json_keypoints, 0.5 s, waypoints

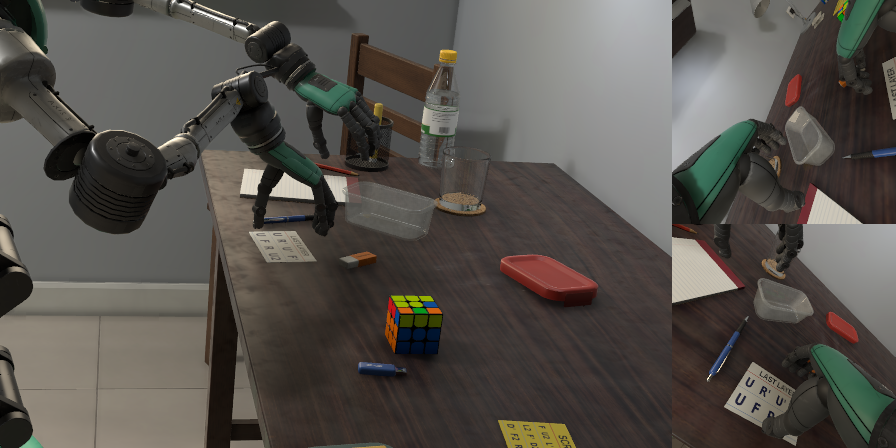R 536 -199 789, -6 1 -100, 99 -11 -6, 78, tips 15 0 124, 21 93 125, 4 93 125, -13 94 122, -27 91 108. L 683 -60 856, 37 -5 -93, -48 84 -24, 72, tips 15 -3 125, 21 -90 125, 4 -91 125, -12 -91 122, -27 -92 108. Camera -55 -1638 1343, 40 85 -33, 92 -39 9
{"right": {"points": [543.2, -200.4, 908.5, 487.8, -193.4, 791.5, 585.0, -204.5, 785.9], "thumb": [15.1, 0.3, 124.4], "index": [21.1, 93.3, 124.9], "middle": [4.1, 93.4, 125.3], "ring": [-12.9, 94.0, 121.9], "little": [-26.9, 91.1, 108.4]}, "left": {"points": [638.1, -54.1, 966.7, 660.8, -20.9, 844.6, 705.1, -98.5, 866.4], "thumb": [15.2, -3.3, 124.8], "index": [21.0, -90.1, 125.4], "middle": [4.1, -90.6, 125.3], "ring": [-12.4, -91.3, 121.6], "little": [-27.3, -92.5, 108.0]}}

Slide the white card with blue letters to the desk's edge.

{"right": {"points": [537.8, -207.3, 904.3, 482.3, -200.9, 787.4, 579.5, -211.2, 781.7], "thumb": [15.2, 0.5, 124.5], "index": [21.1, 93.4, 124.9], "middle": [4.2, 93.8, 125.3], "ring": [-12.8, 94.2, 121.9], "little": [-27.8, 94.5, 106.8]}, "left": {"points": [638.1, -54.1, 966.6, 660.6, -20.8, 844.5, 705.2, -98.7, 866.4], "thumb": [15.3, -3.0, 124.8], "middle": [4.1, -90.8, 125.3], "ring": [-12.4, -91.8, 121.6], "little": [-27.2, -92.7, 108.3]}}
